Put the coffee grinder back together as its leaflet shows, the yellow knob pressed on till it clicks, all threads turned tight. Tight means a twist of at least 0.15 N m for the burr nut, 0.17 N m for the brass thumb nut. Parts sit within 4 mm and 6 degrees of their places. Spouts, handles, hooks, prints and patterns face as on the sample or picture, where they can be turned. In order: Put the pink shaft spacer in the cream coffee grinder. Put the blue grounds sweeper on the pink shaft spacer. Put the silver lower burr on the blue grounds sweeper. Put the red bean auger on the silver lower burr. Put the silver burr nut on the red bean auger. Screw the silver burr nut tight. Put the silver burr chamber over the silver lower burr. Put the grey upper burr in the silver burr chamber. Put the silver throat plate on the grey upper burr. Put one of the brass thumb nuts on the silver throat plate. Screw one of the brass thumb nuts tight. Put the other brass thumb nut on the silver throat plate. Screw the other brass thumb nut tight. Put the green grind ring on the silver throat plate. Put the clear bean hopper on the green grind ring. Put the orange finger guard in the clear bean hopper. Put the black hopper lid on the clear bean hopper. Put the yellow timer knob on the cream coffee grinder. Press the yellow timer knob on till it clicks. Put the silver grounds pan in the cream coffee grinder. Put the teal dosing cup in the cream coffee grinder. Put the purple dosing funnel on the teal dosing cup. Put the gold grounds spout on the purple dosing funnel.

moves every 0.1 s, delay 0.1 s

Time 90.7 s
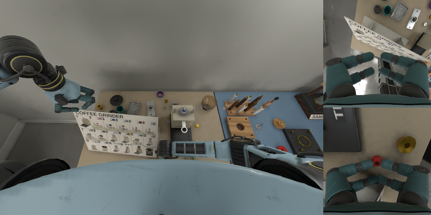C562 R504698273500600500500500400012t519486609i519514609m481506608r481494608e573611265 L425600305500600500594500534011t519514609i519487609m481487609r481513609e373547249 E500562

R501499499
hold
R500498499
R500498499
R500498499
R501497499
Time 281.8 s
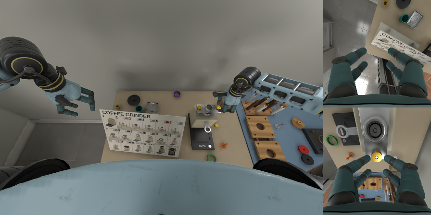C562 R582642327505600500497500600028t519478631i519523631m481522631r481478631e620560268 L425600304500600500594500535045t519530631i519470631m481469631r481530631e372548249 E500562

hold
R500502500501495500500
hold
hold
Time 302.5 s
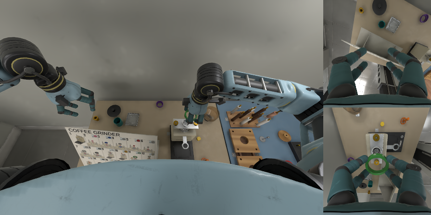C562 R531618304500600500500500400038t519473631i519527630m481526630r481473630e606569285 L425600304500600500594500535045t519530631i519470631m481469631r481530631e373548249 E500562

R500525502
R499532501
R499534500t499503499i501495499m501496499r501505499
R499528500t499504499i501494499m501494499r501506499
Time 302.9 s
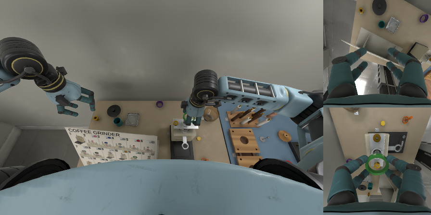C562 R531625305500600500500500400038t519473631i519527630m481526630r481473630e605571284 L425600304500600500594500535045t519530631i519470631m481469631r481530631e373548249 E500562

R499521500i501493499m501493499r501507499
R500512500t500505499i501492498m501493498
Rt500503500i501495499m501496499r501504500
Ri501496499m501496499r501504499
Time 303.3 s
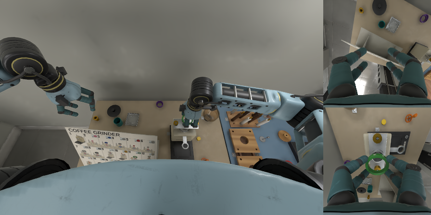C562 R531632305500600500500500400037t518474630i519527630m481526630r481474631e604574284 L425600304500600500594500535045t519530631i519470631m481469631r481530631e373548249 E500562

Ri501496499m501496499r501504499
Ri501496499m501496499r501504499
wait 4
R501502499
R501504499
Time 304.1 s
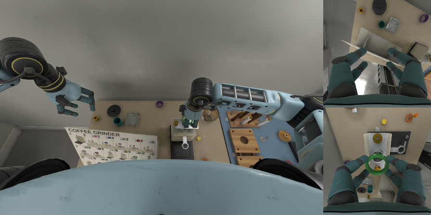C562 R531632305500600500500500400038t519474631i519527630m481526630r481473631e604575284 L425600304500600500594500535045t519530631i519470631m481469631r481530631e373548249 E500562

R502509498500500499500
R502513498
R502516498
R502516498
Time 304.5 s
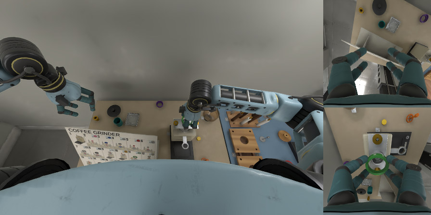C562 R531635305501600500500500400038t519474631i519527630m481526630r481473631e604575283 L425600304500600500594500535045t519530631i519470631m481469631r481530631e373548249 E500562

R501512499
R501508499501500500500
hold
hold
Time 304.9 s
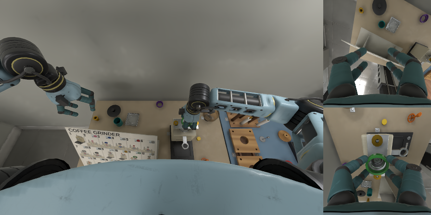C562 R531639305501600501500501400038t519474631i519527630m481526630r481473631e604577283 L425600304500600500594500535045t519530631i519470631m481469631r481530631e373548249 E500562

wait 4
R500501499
R500502499
R500503499
R501505499
